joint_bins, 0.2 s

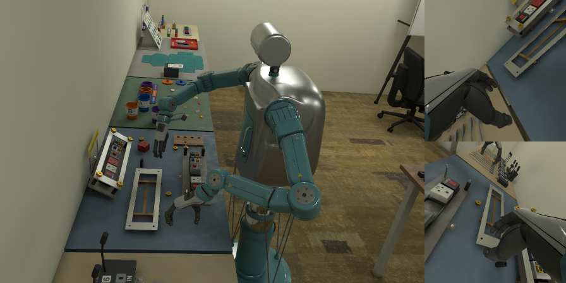R joints 65 42 -79 93 83 -49 -26, 479 -129 102, -2 -1 -100, 35 94 -2, 37, tips 15 22 124, 24 74 126, 6 75 125. L joints -16 67 0 129 35 -58 43, 381 359 122, 0 0 -100, -100 1 0, 73, tips 15 -3 124, 21 -91 126, 4 -91 125. Torso joints 349. Base. Camera 440 1380 1023, -11 -87 -49, -99 7 9

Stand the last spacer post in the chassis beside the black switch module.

129 122 132 111 120 132 144 96 128 126 128 128 130 128 128 130 128 128 128 128 128 128 128 128 193 128 128 128 128 128 128 128 128 128 128 128 128 128
